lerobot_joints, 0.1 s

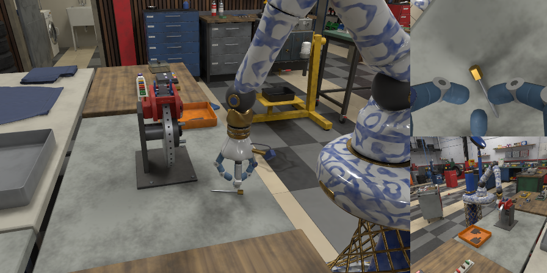R joints 1 35 -20 126 32 23 -62, 407 -111 818, 1 1 -100, 97 26 2, 22, tips 0 -19 132, 16 9 133, -16 10 132. Torso joints 539. Base. Camera 654 540 1318, -21 -86 -46, -97 24 -1
{"j1.pos": 0.6, "j2.pos": 35.1, "j3.pos": -20.0, "j4.pos": 126.4, "j5.pos": 32.4, "j6.pos": 22.7, "j7.pos": -62.3, "grip.pos": 16, "thumb_x.pos": 0.0, "thumb_y.pos": -19.4, "thumb_z.pos": 132.4, "index_x.pos": 16.4, "index_y.pos": 9.5, "index_z.pos": 132.6, "middle_x.pos": -16.1, "middle_y.pos": 9.6, "middle_z.pos": 132.1, "t1.pos": 538.8, "forward.pos": 0.0, "left.pos": 0.0, "turn_left.pos": 0.0}

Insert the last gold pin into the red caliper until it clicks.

{"j1.pos": 1.0, "j2.pos": 35.5, "j3.pos": -19.5, "j4.pos": 126.3, "j5.pos": 32.7, "j6.pos": 22.2, "j7.pos": -62.6, "grip.pos": 15, "thumb_x.pos": 0.0, "thumb_y.pos": -19.8, "thumb_z.pos": 132.4, "index_x.pos": 16.2, "index_y.pos": 9.5, "index_z.pos": 132.6, "middle_x.pos": -16.0, "middle_y.pos": 9.5, "middle_z.pos": 132.1, "t1.pos": 538.7, "forward.pos": 0.0, "left.pos": 0.0, "turn_left.pos": 0.0}
